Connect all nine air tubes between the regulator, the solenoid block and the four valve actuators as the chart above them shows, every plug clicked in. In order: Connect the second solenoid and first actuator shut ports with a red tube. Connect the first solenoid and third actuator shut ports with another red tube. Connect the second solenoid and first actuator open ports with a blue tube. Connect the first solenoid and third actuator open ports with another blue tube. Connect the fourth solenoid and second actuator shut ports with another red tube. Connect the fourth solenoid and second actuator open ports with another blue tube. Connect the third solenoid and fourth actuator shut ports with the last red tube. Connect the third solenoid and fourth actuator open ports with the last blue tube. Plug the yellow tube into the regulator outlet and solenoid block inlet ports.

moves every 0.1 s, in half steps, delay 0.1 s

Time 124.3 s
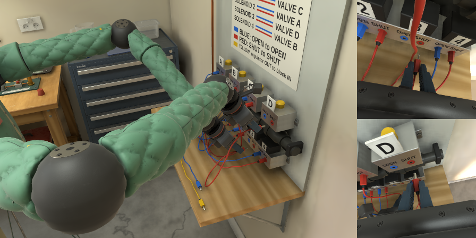C533 R550634439559577524528508404013e457565317 L543675462563576511529490405013e432581545

L496496501
hold
hold
hold
R509494506 L509494506
R520492511500498500500 L522492511
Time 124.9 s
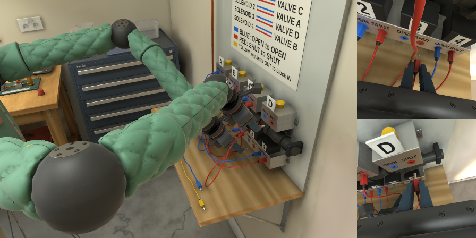C533 R550634439560577524528508404013e457565317 L543675462564576511529490405013e432581545

R526492512 L528492513
R524494512 L524496510
R517494508 L517496506
R511494505 L511496507e508516481
R507496504 L507494506e508514481
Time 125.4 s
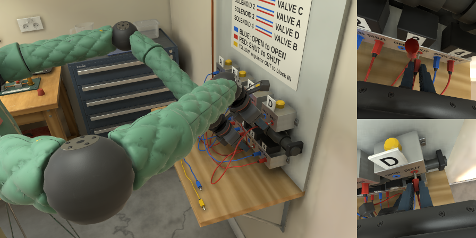C533 R556633442559577524529508405013e459566321 L549674464563577511529490405013e433583544

R507496504 L507496504e508518481
L505496503e508520483
hold
hold
hold
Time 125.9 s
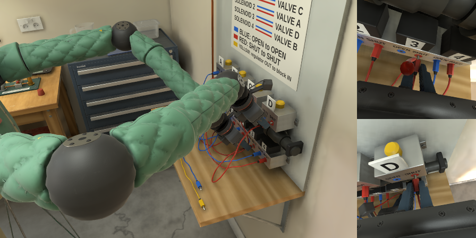C533 R557633442559577524529508405013e459566322 L550674465563577511529490405013e433583543

R507498504 L509496504
R515498506 L517496506
R522498509 L522496509
R522498509 L522496509
R521498507 L522498509
R513498505 L513498505
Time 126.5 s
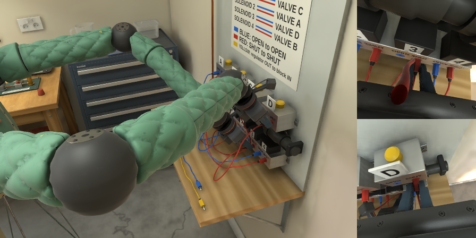C533 R560633443558578524529508405013e461566325 L553674465562578511529490405013e433584542

R504498501 L505498503
R496498499 L498498500e502504492
R494498499 L496496499e502504492
L496496501
hold
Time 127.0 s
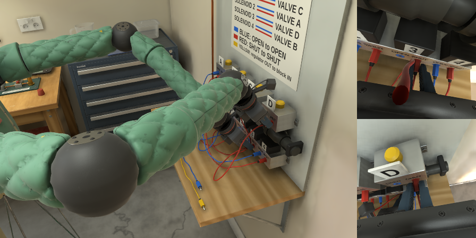C533 R560633443559577524529508405013e460566324 L553674465563577511529490405013e433583542

hold
hold
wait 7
R496496501500500500510 L496496501500500500510
hold
hold
